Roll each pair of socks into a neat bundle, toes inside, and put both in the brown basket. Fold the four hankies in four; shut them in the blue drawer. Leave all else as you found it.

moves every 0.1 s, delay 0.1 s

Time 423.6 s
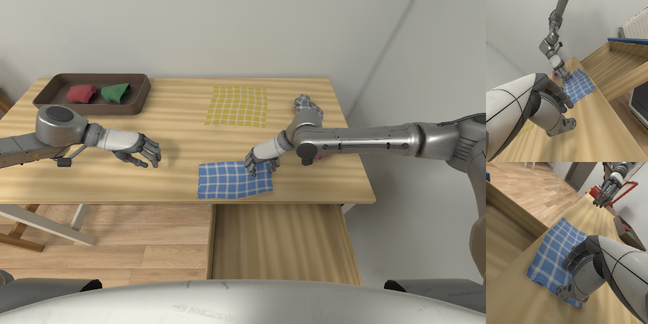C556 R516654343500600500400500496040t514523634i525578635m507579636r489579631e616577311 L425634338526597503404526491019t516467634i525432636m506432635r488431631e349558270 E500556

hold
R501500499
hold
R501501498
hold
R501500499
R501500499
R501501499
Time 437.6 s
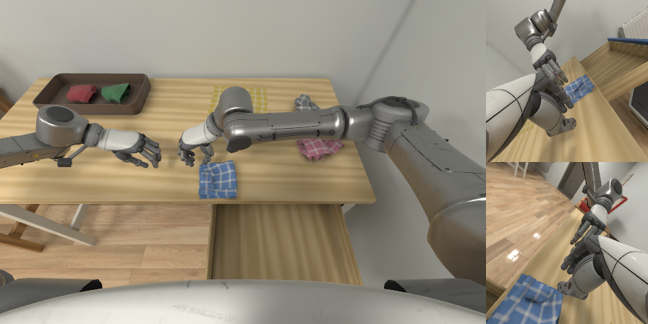C556 R466631339493600500400493498024t515530634i525570635m507571636r489571631e583580327 L426634338526597503404526491019t516467634i525432636m506432635r488431631e350558270 E500556

R515497500500501501500
R511498500500501501500
hold
hold
hold
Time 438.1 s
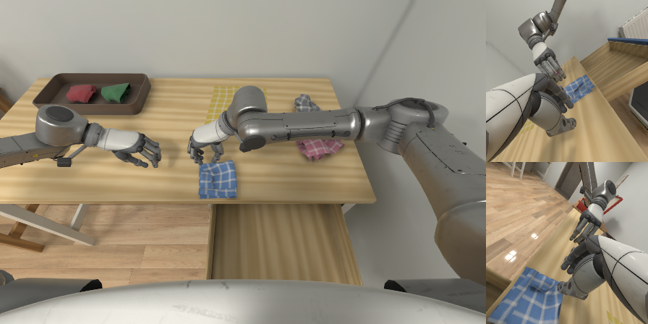C556 R471630340491600500400491500024t515530634i525570635m507571636r489571631e587580326 L426634338526597503404526491019t516467634i525432636m506432635r488431631e349558270 E500556

R501499499
hold
hold
R501498498
hold
R501499499
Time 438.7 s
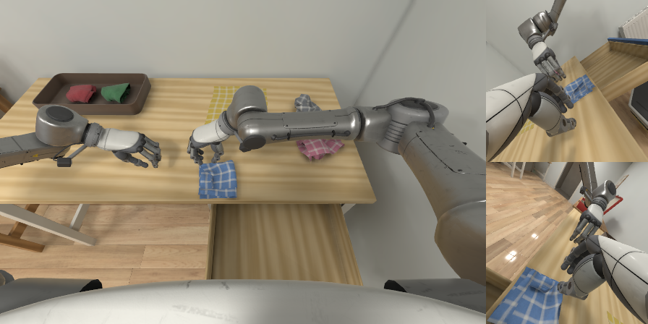C556 R471630340491600500400491500024t515530634i525570635m507571636r489571631e587580326 L426634338526597503404526491019t516467634i525432636m506432635r488431631e350558270 E500556

hold
R502500499
R505501498500500499500
R508502497
R512505495500500498500
R515507494500500496500
R515509494500500496500
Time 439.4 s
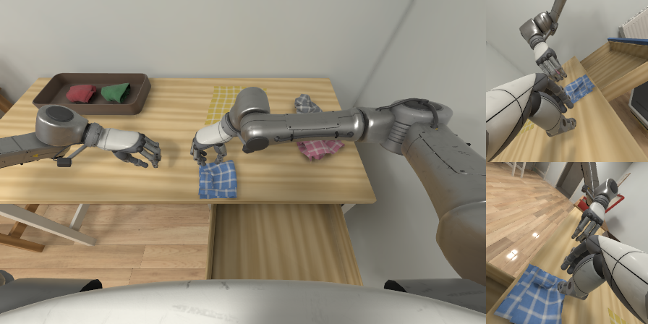C556 R475632338494600500400494500024t515530634i525570635m507571636r489571631e590580325 L426634338526597503404526491019t516467634i525432636m506432635r488431631e350558270 E500556

R514510494500500496500
R514512494500500495500
R512513495500500494500
R510514495500500494500
R507515495500500494500
